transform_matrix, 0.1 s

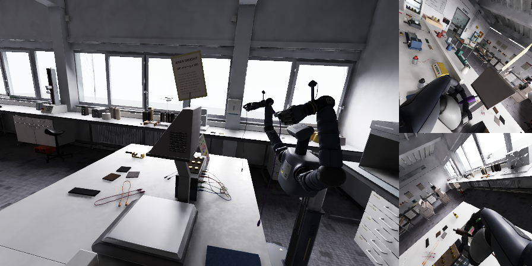R 425 -343 633, 73 54 -42, 57 -82 -5, 2, tips 18 34 106, 19 57 108, 6 44 64, -10 43 56, -22 42 51. L 390 373 673, 82 -44 -38, -43 -90 10, 1, tips 17 -35 106, 19 -56 108, 6 -45 62, -10 -43 56, -22 -42 51. Base. Camera 642 1182 761, 11 -96 -25, -99 -13 7
right matrix: 0.365 0.574 0.733 0.425 0.204 -0.818 0.538 -0.343 0.908 -0.047 -0.416 0.633; gripper: 0.002; thumb: 0.018 0.034 0.106; index: 0.019 0.057 0.108; middle: 0.006 0.044 0.064; ring: -0.010 0.043 0.056; little: -0.022 0.042 0.051
left matrix: 0.386 -0.430 0.816 0.390 -0.078 -0.897 -0.435 0.373 0.919 0.105 -0.379 0.673; gripper: 0.001; thumb: 0.017 -0.035 0.106; index: 0.019 -0.056 0.108; middle: 0.006 -0.045 0.062; ring: -0.010 -0.043 0.056; little: -0.022 -0.042 0.051
base: 0.000 0.000 0.000

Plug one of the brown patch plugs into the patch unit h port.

right matrix: 0.353 0.616 0.704 0.430 0.239 -0.787 0.569 -0.351 0.905 -0.032 -0.425 0.622; gripper: 0.000; thumb: 0.018 0.037 0.104; index: 0.019 0.052 0.106; little: -0.021 0.042 0.052
left matrix: 0.386 -0.429 0.817 0.389 -0.078 -0.897 -0.435 0.372 0.919 0.104 -0.380 0.673; gripper: 0.000; thumb: 0.019 -0.043 0.103; index: 0.020 -0.049 0.103; ring: -0.011 -0.044 0.055; little: -0.021 -0.041 0.051
